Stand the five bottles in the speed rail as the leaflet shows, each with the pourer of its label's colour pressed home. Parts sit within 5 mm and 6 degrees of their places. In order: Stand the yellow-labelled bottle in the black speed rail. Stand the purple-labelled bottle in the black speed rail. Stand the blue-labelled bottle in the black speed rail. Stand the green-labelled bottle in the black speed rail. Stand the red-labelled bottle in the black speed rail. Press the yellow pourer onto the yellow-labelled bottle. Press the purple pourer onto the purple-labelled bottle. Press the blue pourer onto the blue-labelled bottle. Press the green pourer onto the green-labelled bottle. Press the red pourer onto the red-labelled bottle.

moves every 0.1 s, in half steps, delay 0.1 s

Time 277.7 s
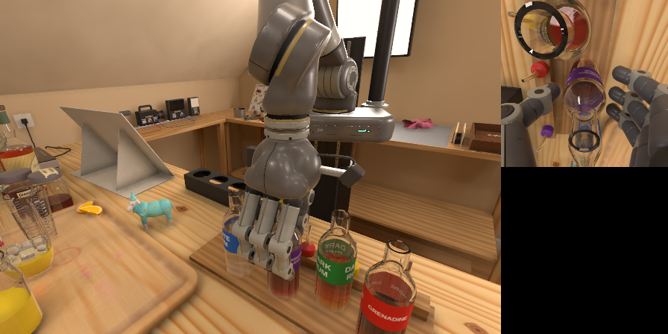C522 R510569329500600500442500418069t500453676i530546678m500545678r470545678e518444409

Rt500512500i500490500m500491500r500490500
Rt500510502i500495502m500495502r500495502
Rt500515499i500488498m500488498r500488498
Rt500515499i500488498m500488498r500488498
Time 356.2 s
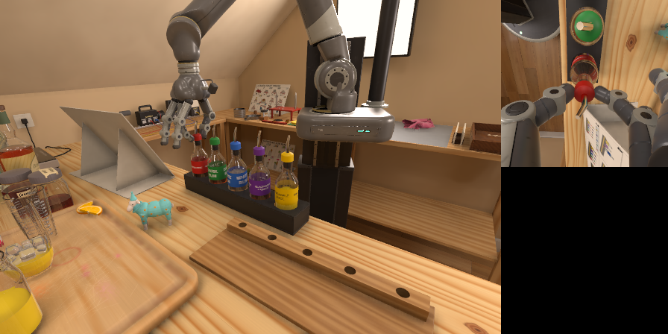C522 R453549434500600500437500423026t500474675i530594676m500523677r470594676e529423461

R500492500t500496500m500503500
R500472500t500487500i500513493m500512500r500513493
R504446501t500478500i500517491m500520500r500517491
R518424504t500476500i500522488m500525500r500522488
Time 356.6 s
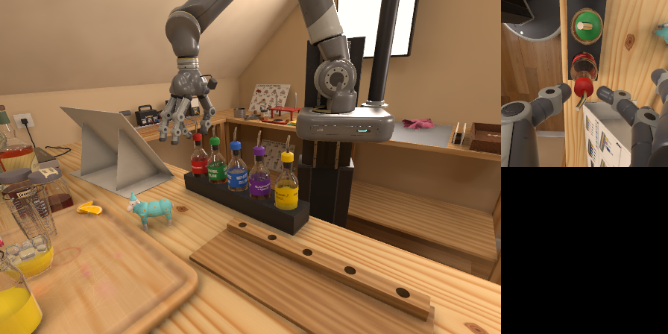C522 R453545434500600500437500423041t500467676i530600673m500531677r470600673e531422461

R535416508i500515491m500518500r500514491
R560430514t500490500i500512491r500512491
R582450519i500506494r500505496
R593468523i500505496r500509492
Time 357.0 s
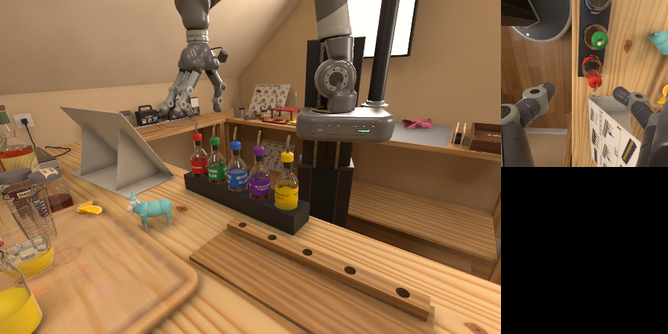C522 R463529436499600500437499422081t500447676i530618663m500551678r470618663e548418458

R593482523i500503497r500505496
R576490517i500503497r500503497e581502478
R553494512i500505496
R525498506i500505496r500501499
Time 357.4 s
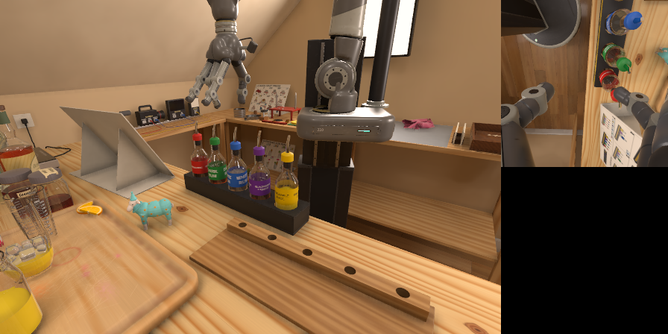C522 R483524441499600500437499423083t500446676i530618663m500552678r470622659e574417452

R508502502r500503497
Ri500504496
hold
hold
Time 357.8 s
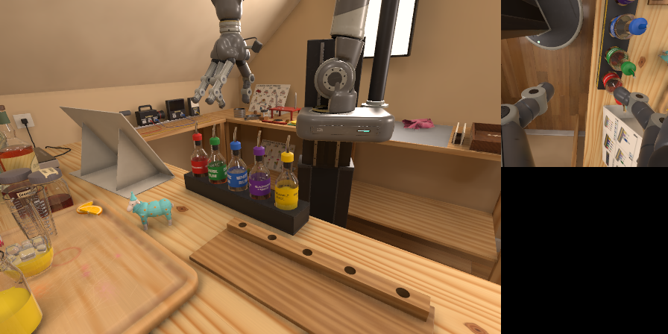C522 R484525441500600500437500423083t500446676i530623658m500552678r470622659e574417452

Rr500504496
hold
hold
hold
